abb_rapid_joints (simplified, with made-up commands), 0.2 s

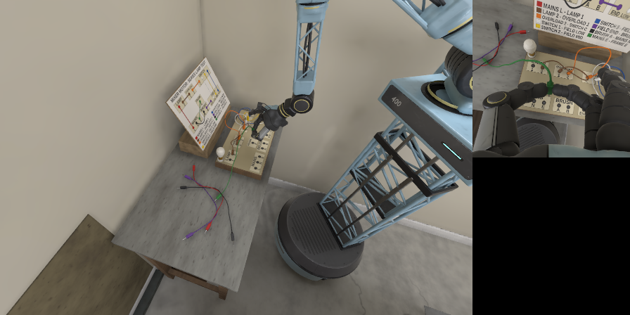R joints 34 59 -3 133 -4 -48 83, 516 -324 1025, 49 -32 -81, -42 -90 10, 6, tips 0 -18 157, 30 95 176, 0 11 160, -30 94 177. Torso joints 851. Base. Camera 820 333 1732, -20 -58 -79, -96 26 6
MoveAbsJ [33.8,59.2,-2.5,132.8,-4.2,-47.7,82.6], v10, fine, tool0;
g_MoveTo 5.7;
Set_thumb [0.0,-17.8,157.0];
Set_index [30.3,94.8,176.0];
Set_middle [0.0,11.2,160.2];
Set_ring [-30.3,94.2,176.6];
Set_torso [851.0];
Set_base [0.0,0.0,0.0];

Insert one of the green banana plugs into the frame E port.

MoveAbsJ [37.8,67.7,-3.3,131.6,-8.3,-64.3,81.7], v200, fine, tool0;
g_MoveTo 0.0;
Set_thumb [0.0,-9.4,152.9];
Set_index [30.3,94.8,176.1];
Set_middle [0.0,-1.9,153.0];
Set_ring [-30.3,94.0,176.2];
